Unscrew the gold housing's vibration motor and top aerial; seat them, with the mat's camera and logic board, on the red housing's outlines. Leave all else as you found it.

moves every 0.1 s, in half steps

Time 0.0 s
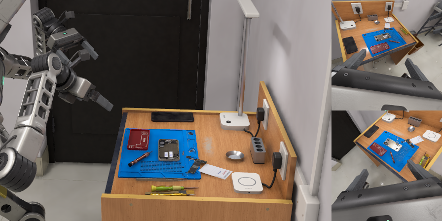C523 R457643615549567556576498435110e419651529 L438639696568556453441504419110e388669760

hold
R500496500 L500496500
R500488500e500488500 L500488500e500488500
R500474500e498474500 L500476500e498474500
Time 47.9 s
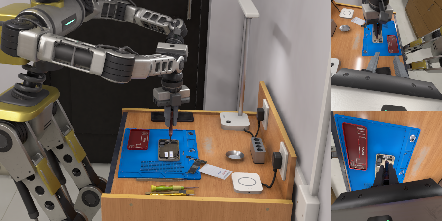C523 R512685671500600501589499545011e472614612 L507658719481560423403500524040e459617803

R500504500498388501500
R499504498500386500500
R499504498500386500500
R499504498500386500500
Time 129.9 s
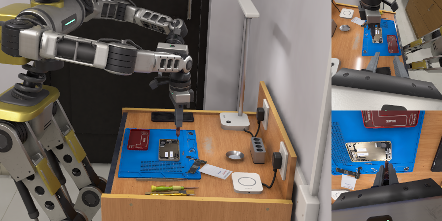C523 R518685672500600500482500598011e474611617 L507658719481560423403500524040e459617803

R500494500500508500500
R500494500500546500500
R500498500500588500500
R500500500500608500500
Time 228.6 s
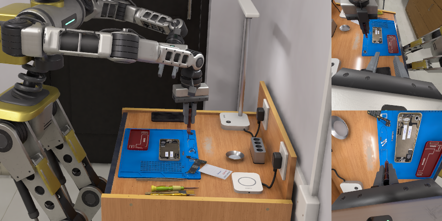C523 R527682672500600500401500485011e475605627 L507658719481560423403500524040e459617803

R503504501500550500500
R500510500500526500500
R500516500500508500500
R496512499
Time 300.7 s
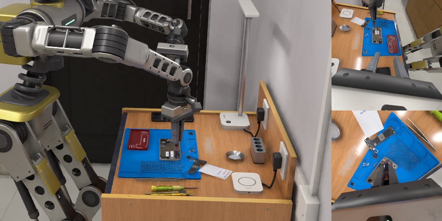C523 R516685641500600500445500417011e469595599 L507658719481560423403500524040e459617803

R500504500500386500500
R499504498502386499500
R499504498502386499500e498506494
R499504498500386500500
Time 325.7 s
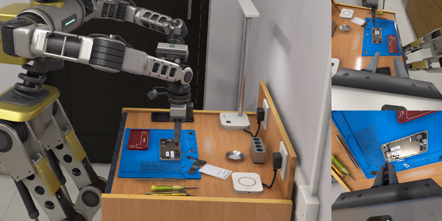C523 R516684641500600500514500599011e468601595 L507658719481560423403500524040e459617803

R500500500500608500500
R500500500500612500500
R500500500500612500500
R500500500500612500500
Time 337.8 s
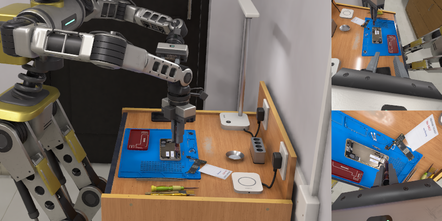C523 R516685641500600500569500428011e468600596 L507658719481560423403500524040e459617803

R500504500500386500500
R500504500500386500500
R498504501500386500500e499504498
R498504501500386500500
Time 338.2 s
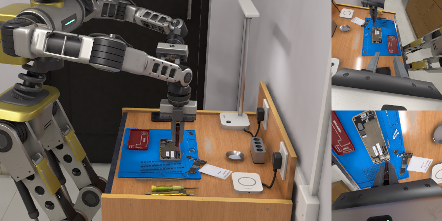C523 R516685641501600500600499502011e468601596 L507658719481560423403500524040e459617803

R500504500501386502500
R500504500501386502500
R498504501500386500500
R498504501500388500500
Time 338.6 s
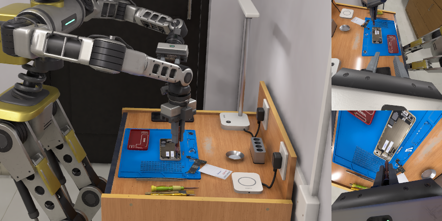C523 R517685641500600500566500575011e467602595 L507658719481560423403500524040e459617803

R498504501500388500500e500498500
R500504500501394502500
R500504500501432502500
R498504501500474500500
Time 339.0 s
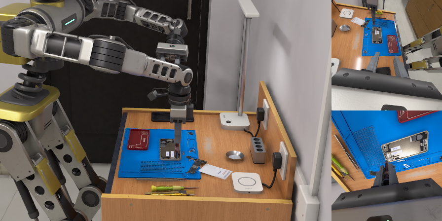C523 R517685641500600500503500600011e468602596 L507658719481560423403500524040e459617803

R500504500500494500500
hold
hold
R498500501
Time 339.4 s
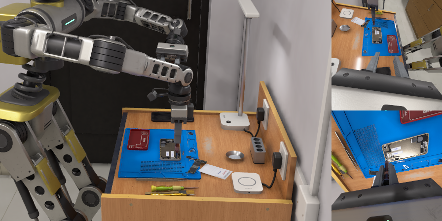C523 R517685641500600500500500600011e468602596 L507658719481560423403500524040e459617803

R498498501
R499494498
R501490497500508500500
R500492500500546500500
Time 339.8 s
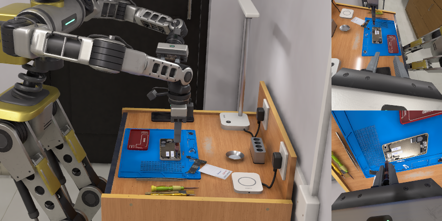C523 R516683641500600500502500600011e467602595 L507658719481560423403500524040e459617803

R500498500500588500500
R500500500500608500500
R500500500500610500500
R500500500500610500500
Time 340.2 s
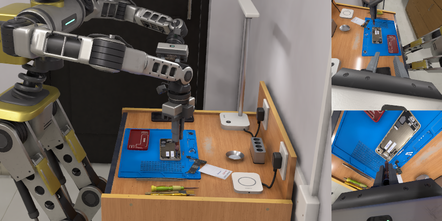C523 R516683641500600500560500580011e467601595 L507658719481560423403500524040e459617803

R500500500500612500500e501490504 Le500502500
R500500500500612500500
R500500500500612500500
R500500500500612500500
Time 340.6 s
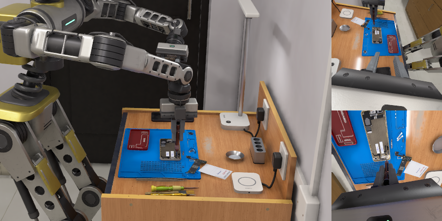C523 R516683641500600500599500511011e468600596 L507658719481560423403500524040e459617803

R500500500500612500500
R500500500500612500500
R500500500500612500500e501488504
R500498500500612500500
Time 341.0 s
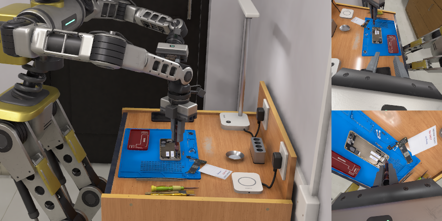C523 R516683641500600500568500426011e468598596 L507658719481560423403500524040e459617803

R500498500500612500500
R500502500500612500500
R500500500500612500500
R501500502498612501500
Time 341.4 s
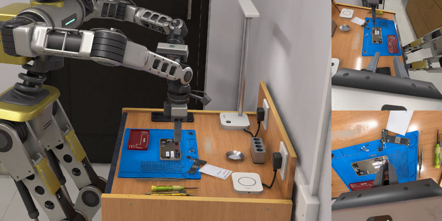C523 R516683641500600500492500400011e468597597 L507658719481560423403500524040e459617803

R501500502498612501500e504486511
R500500500500612500500
R500498500500612500500
R500498500500612500500
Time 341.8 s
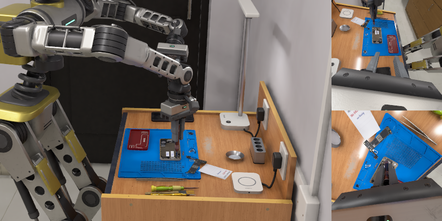C523 R517683641500600500421500439011e469595599 L507658719481560423403500524040e459617803

R500500500500612500500
R498502501500614500500
R500500500500606500500e504484511
R500500500500566500500
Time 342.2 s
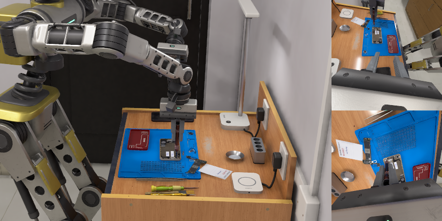C523 R516683641500600500400500507011e469592600 L507658719481560423403500524040e459617803

R500500500500524500500
hold
R500500500
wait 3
R500502500
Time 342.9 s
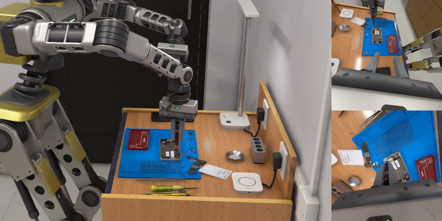C523 R516683641500600500403500526011e469591601 L507658719481560423403500524040e459617803

R500506500
R500508500
hold
R500504500
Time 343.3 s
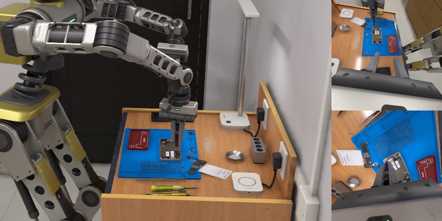C523 R516684641500600500403500526011e469592601 L507658719481560423403500524040e459617803

hold
hold
R500500500
R500498500
hold
R500500500
R500502500
R500504500
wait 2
R500500500
R500498500
hold
R502500499
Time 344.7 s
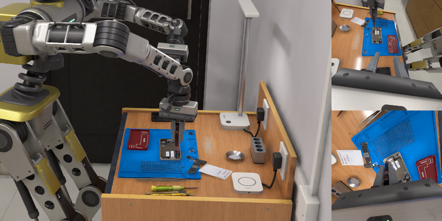C523 R516684641500600500403500526011e469592601 L507658719481560423403500524040e459617803

R502502499
R500504500
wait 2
R498504501500454500500
R498504501500408500500
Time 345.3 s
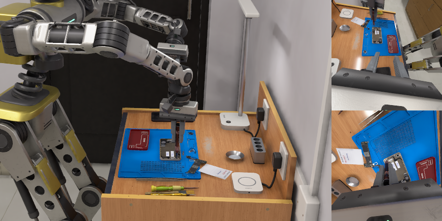C523 R517684641500600500401500514011e469593601 L507658719481560423403500524040e459617803

R498504501500390500500
R498504501500388500500
R500504500501386502500
R500504500501386502500
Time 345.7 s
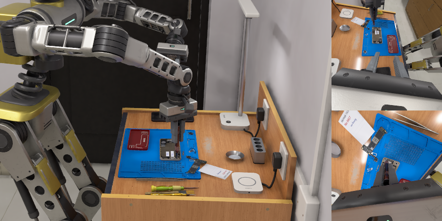C523 R517684641500600500422500437011e469596599 L507658719481560423403500524040e459617803

R498504501500386500500
R500504500500386500500
R500504500500386500500
R500504500501388502500e496506495
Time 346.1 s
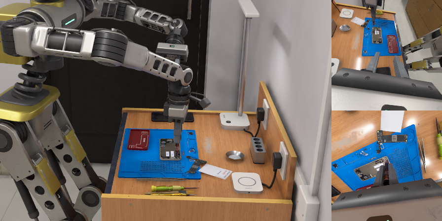C523 R517684641500600500494500400011e469598598 L507658719481560423403500524040e459617803

R497504499500388500500
R497504499500386500500
R497504499500386500500
R500504500501386502500
